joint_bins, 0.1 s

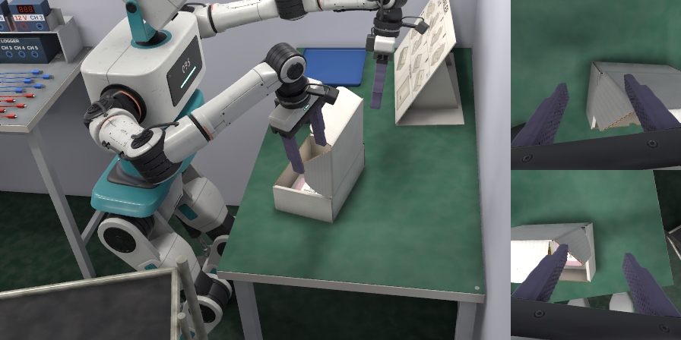R joints 110 44 -85 85 -71 99 -112, 504 -209 261, 6 20 -98, -37 -90 -21, 76. L joints 100 13 -84 36 -75 102 -148, 598 126 197, -11 -24 -96, 10 -97 23, 78. Torso joints 303. Base. Camera 814 -1303 1118, -29 73 -61, 95 28 -12

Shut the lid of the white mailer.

119 126 127 123 127 121 127 152 128 129 128 130 128 128 129 155 128 128 128 128
